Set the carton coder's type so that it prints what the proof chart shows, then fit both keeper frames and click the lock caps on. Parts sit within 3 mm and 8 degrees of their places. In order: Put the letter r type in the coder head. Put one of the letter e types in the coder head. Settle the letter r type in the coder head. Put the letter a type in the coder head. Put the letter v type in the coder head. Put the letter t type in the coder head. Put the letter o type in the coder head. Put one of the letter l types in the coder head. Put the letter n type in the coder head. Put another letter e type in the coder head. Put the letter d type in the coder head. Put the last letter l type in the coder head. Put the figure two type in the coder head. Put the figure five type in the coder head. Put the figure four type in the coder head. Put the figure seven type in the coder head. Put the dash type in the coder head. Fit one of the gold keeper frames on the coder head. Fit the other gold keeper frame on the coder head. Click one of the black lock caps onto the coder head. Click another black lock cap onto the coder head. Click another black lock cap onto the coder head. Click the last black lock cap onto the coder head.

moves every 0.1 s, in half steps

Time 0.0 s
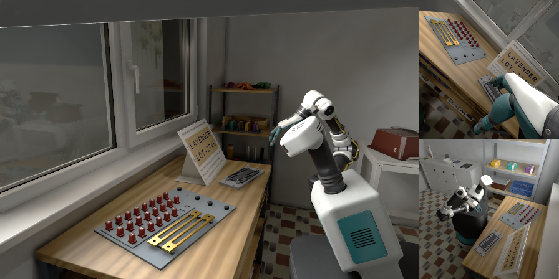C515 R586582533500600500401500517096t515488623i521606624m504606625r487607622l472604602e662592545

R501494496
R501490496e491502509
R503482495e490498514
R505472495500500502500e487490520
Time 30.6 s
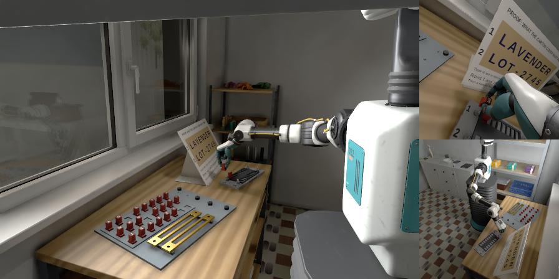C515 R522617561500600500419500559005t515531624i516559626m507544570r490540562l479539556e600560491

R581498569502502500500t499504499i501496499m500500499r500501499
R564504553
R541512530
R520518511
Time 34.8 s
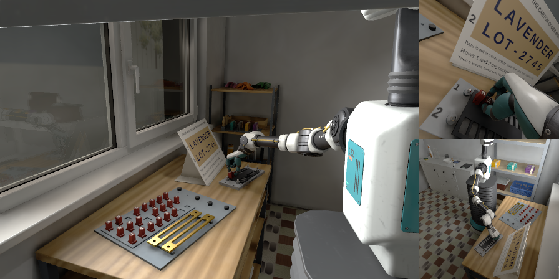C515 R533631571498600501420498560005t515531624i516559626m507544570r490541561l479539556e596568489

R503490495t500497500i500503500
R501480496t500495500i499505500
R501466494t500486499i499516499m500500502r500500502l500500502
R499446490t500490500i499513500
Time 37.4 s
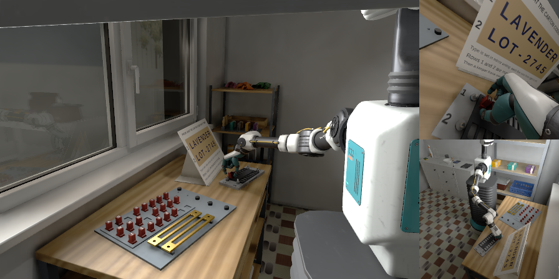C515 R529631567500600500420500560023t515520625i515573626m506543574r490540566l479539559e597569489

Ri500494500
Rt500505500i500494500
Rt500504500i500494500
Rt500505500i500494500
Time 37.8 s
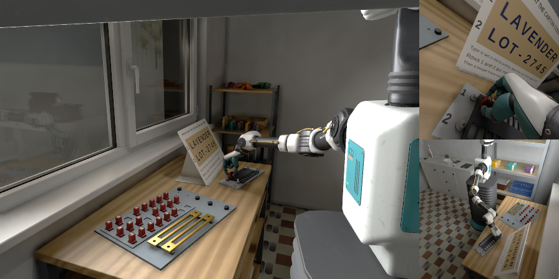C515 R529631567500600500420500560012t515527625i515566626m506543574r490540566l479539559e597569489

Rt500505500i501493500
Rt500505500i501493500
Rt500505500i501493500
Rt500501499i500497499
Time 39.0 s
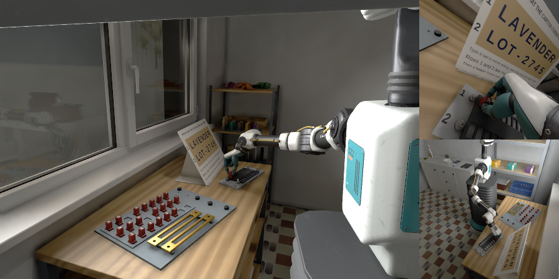C515 R529628567500600500420500560004t515532625i516559626m506543570r491540562l478539556e599566490

R503436495
R505448493
hold
R505498493
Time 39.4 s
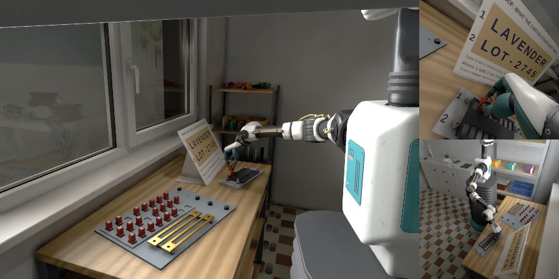C515 R530620566500600500420500560004t515532625i516559626m506543570r491540562l478539556e602555492

R503510493
R503512493
R503504495
hold
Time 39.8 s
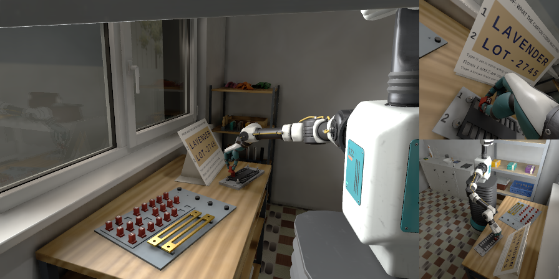C515 R530622566500600500420500560004t515532625i516559626m506543570r491540562l478539556e602558492

hold
hold
R503510493
R503526493502500502500
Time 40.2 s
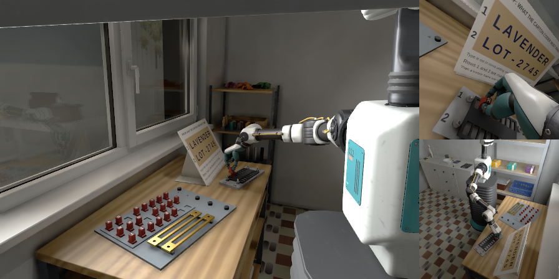C515 R530623566500600500420500559004t515532625i516559626m506543570r491540562l478539556e602559492

R503536493
R503532495
R501524496
R501516496
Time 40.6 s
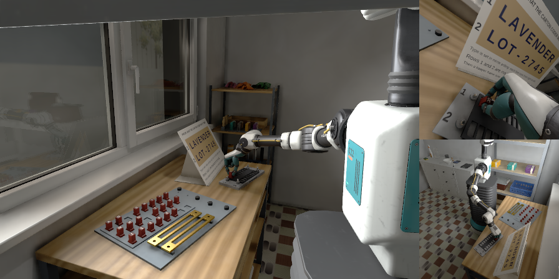C515 R530630566499600501420499560004t515532625i516559626m506543570r491540562l478539556e600565490

R499508496
R501504496
hold
hold
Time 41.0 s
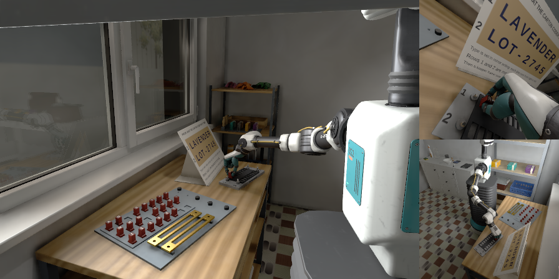C515 R530630566499600501420499559004t515533625i516560626m506543570r491540562l478539556e599567489

hold
R505488495
R505476495
R503452495
R501432496
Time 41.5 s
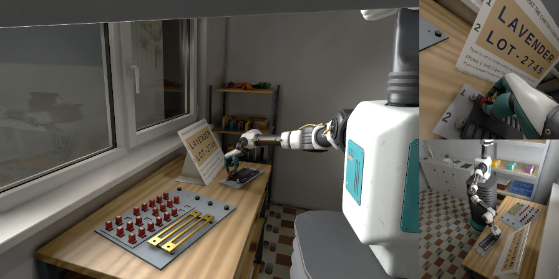C515 R530627566499600501420499559004t515532625i516559626m506543570r491540562l478539556e601564490

R501434496
R501452494
R501484494
R501502496
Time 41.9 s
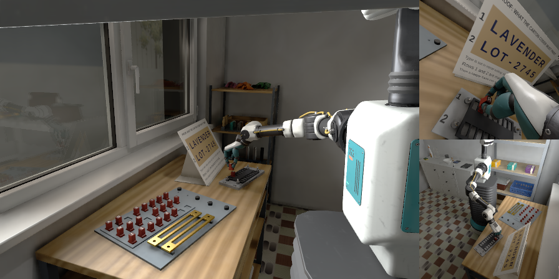C515 R530619566499600501420499559004t515532625i516559626m506543570r491540562l478539556e603553493

R503514493
R503508493
R503502493t500505499i501493498m500500499r499501499
hold
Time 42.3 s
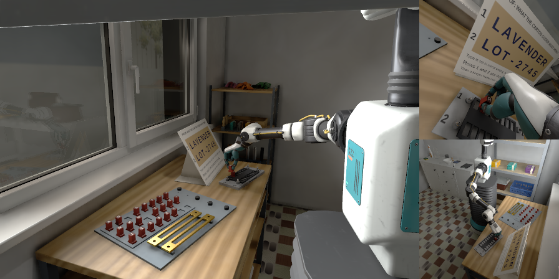C515 R530622566499600501420499559004t515532625i516559626m506543570r490540562l478539556e602557492

hold
hold
R504500497503500506500
R504504497506500511500
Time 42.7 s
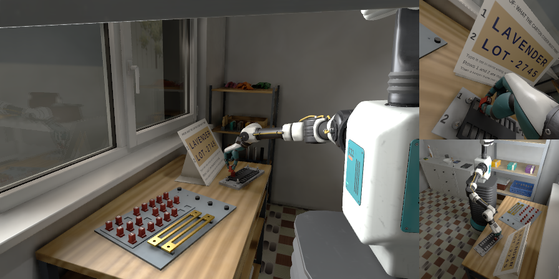C515 R529622566498600501420498559005t515531625i516559626m506544570r490541561l478539556e602557492

R505508495508500513500
R503510495508500511500
R503514495
R503516495
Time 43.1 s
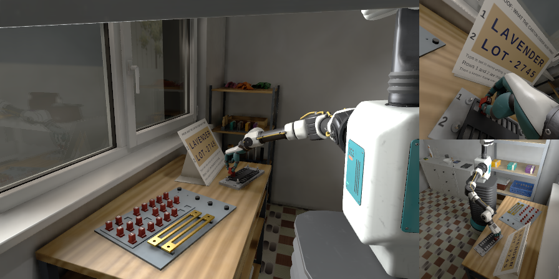C515 R529625567492600505420490559005t515531625i516558626m506544570r490541561l478539556e604554492

R503518493
R501514494
R501512494
R503506493
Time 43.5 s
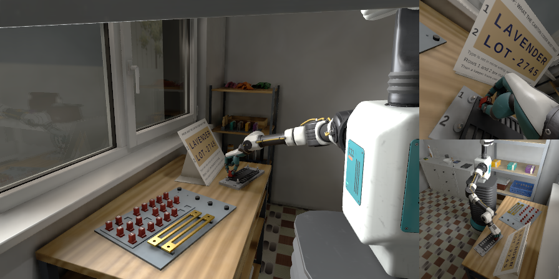C515 R529628567492600505420490559005t515531625i516558626m506544570r490541561l478539556e604560491

R503502495
hold
R501496496
hold
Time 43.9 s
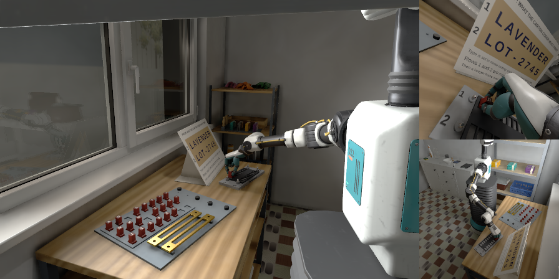C515 R529629567492599505420490559005t515531625i516558626m506544570r490541561l478539556e604561491

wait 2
R503496493
R503498493
R501500494
R501502496
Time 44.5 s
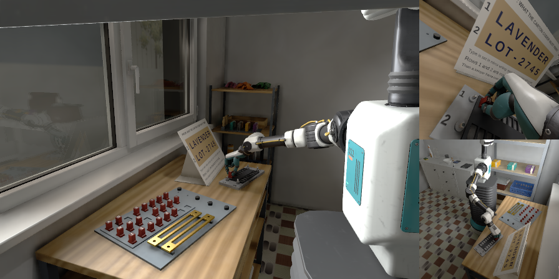C515 R529630567492600505420490559005t515531625i516558626m506544570r490541561l478539556e604562491

R501504496
R503504495
R503504495
R501500496
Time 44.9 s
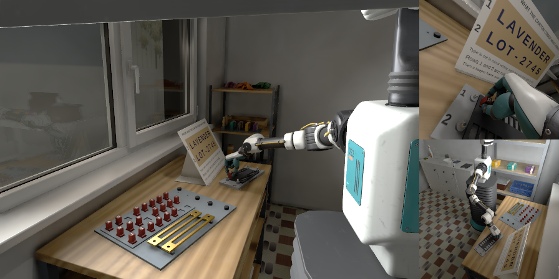C515 R530631566492600505420490559005t515531625i516558626m506544570r490541561l478539556e603564490

R501498496
hold
hold
Rt501503499i500498499
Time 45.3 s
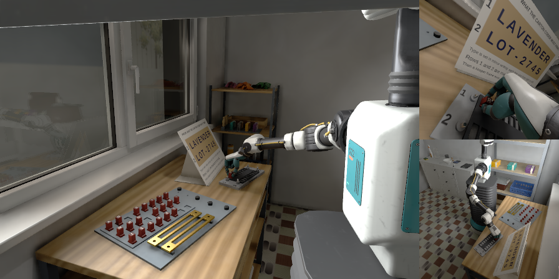C515 R530631566492599505420490559005t515531625i516558626m506544569r490541561l478539556e603564490

R501496496t500501500i500501500
R501494496t500498500i500503500
R501490496t500496500i500504500
R501478496t500490499i499512499m500500501r500500501l500500501
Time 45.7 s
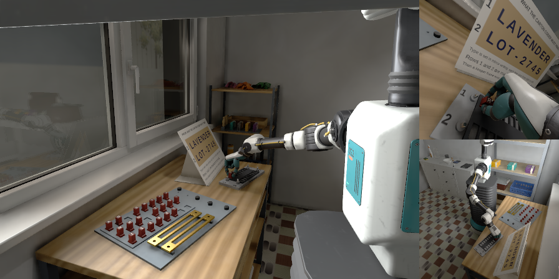C515 R530631566492600505420490559007t515529625i516559626m506544569r490541561l478539556e603564490

R499464494t500489499i499513500m500500502r500500502l500500502
R485450482t500494500
R465448465t500499500m500500502r500500502
R437462441m500500502r500500502l501500501
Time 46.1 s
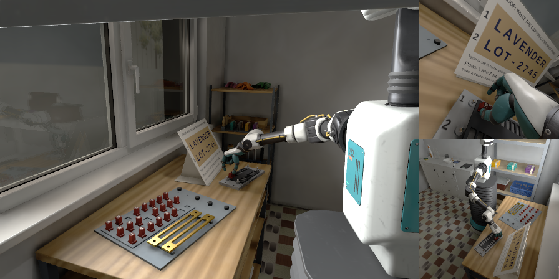C515 R527624564492599505420490559023t515520625i515573626m506543571r490541563l478539558e605554492

R414480424m500500502l501500501
R400492413500500502500m500500502r500500502l501500501
R397494414r500499501
R397496414503498504500r500499501
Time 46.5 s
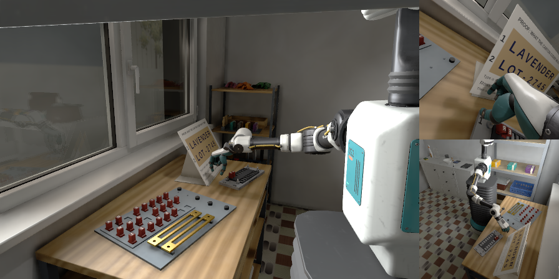C515 R509622551491599506420490559022t515521625i515573626m506543574r490541566l479539559e600570488

R397496414
R397496414503498504500
R398496414
R400498411503500504500
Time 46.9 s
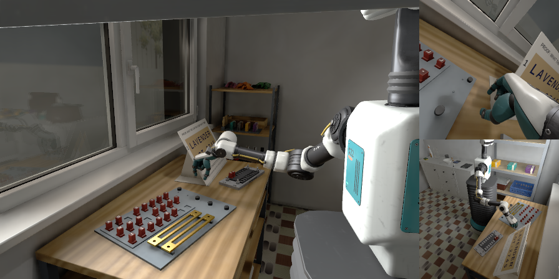C515 R492622537489599507420487558022t515521625i515573626m506543574r490540566l479539559e584588478

R404498411
R406498409505498503500
R406496407
R407498404
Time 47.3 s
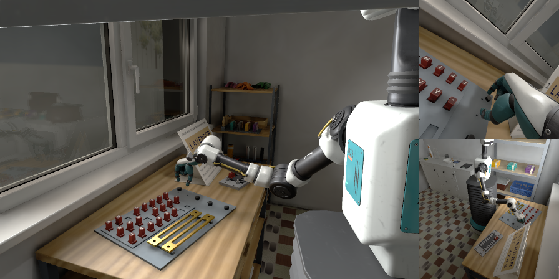C515 R471622519487599509420485557022t515521625i515573626m506543574r490540566l479539559e566598464

R409496402502500502500
R413498402503500504500
R415496399
R416496397503498504500
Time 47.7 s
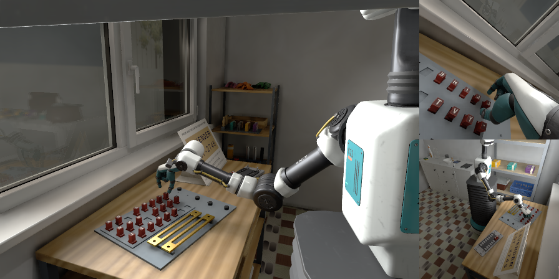C515 R454622501486599510420483557022t515521625i515573626m506543574r490540566l479539559e549600448

R416496395
R420496396503498504500
R422496396
R422496394503500504500
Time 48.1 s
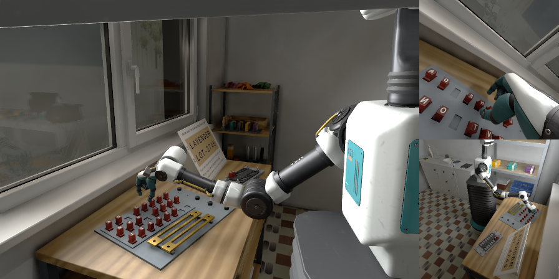C515 R438622482484598511420481556022t515521625i515573626m506543574r490540566l479539559e537598432

R422496394
R422498394502500502500
R424498398
R437504412
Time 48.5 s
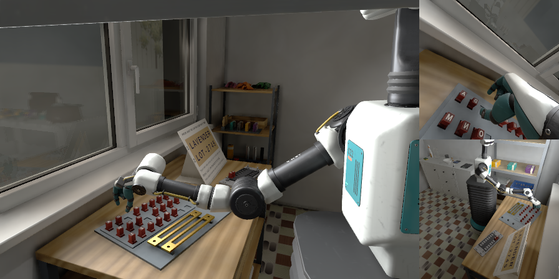C515 R423622463484598512420480556022t515521625i515573626m506543574r490540566l479539559e527589420

R454508434
R476516463
R491518483
R499518496
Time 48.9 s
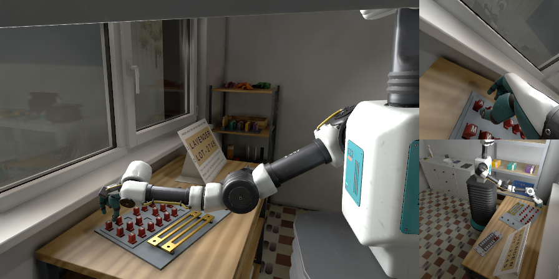C515 R416625454484598512420480556022t515521625i515573626m506543574r490540566l479539559e522584416

R502510500
R502504500
hold
hold
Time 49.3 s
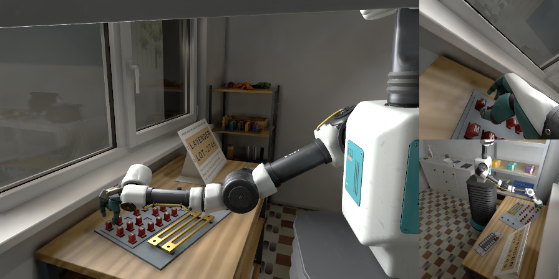C515 R416627454483598512420480556022t515521625i515573626m506543574r490540566l479539559e522583416

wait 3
R502496500
R502496502
hold
hold
